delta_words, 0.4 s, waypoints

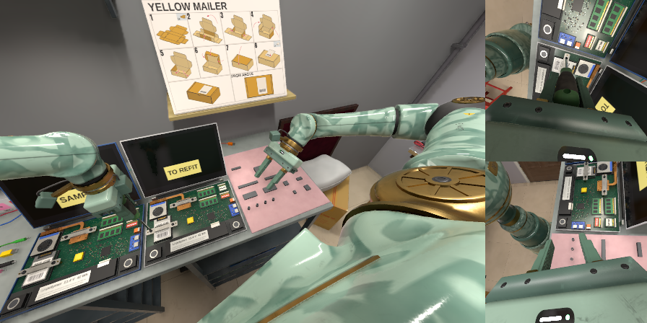R 71 424 325, -57 71 -41, -58 0 81, 49. L -311 409 213, 1 100 0, -39 0 92, 33. Base. Head -36 46. Camera 587, 0 72 69, 100 0 0

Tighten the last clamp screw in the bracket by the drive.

R right 0 tipaway 0 L down 5 tipaway 0 close 10 B500500500 E501500
